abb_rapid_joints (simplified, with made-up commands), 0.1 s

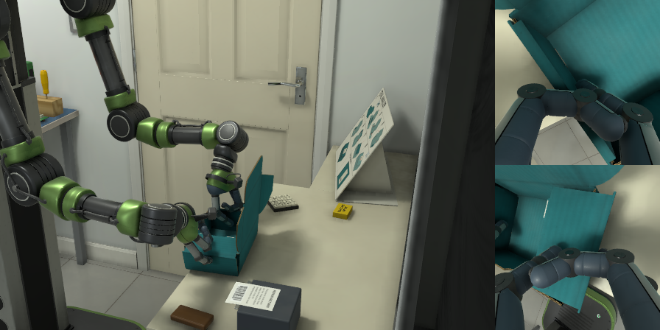R joints 9 13 79 70 -101 57, 578 -118 857, 31 54 -78, 42 -82 -39, 10, tips 0 -24 143, 12 -22 98, -12 28 151. L joints -5 11 86 40 -99 60, 558 93 815, 31 -12 -94, -55 -83 -8, 0, tips 0 6 143, 12 17 85, -12 -12 146. Torso joints 645. Base. Camera 1027 -1195 1563, -29 88 -39, 95 32 1
T_ROB_R: MoveAbsJ [9.2,13.0,78.9,69.6,-101.0,56.9], v10, fine, tool0;
T_ROB_R: g_MoveTo 10.0;
T_ROB_R: Set_thumb [0.0,-23.9,143.3];
T_ROB_R: Set_index [11.5,-21.7,97.7];
T_ROB_R: Set_middle [-11.5,28.1,151.2];
T_ROB_L: MoveAbsJ [-5.3,10.9,86.2,39.8,-99.2,60.0], v10, fine, tool0;
T_ROB_L: g_MoveTo 0.0;
T_ROB_L: Set_thumb [0.0,6.2,143.3];
T_ROB_L: Set_index [11.5,16.9,85.0];
T_ROB_L: Set_middle [-11.5,-11.9,146.4];
Set_torso [644.7];
Set_base [0.0,0.0,0.0];

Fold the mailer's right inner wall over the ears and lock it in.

T_ROB_R: MoveAbsJ [7.3,12.9,81.0,66.5,-101.0,57.5], v150, fine, tool0;
T_ROB_R: g_MoveTo 8.3;
T_ROB_R: Set_thumb [0.0,-24.3,143.9];
T_ROB_R: Set_index [11.5,-21.5,97.7];
T_ROB_R: Set_middle [-12.0,23.9,150.6];
T_ROB_L: MoveAbsJ [-5.5,11.4,83.4,39.3,-98.1,59.2], v150, fine, tool0;
T_ROB_L: Set_thumb [0.0,-17.6,127.7];
T_ROB_L: Set_index [11.5,14.8,98.6];
T_ROB_L: Set_middle [-11.5,5.1,138.7];
Set_torso [643.5];
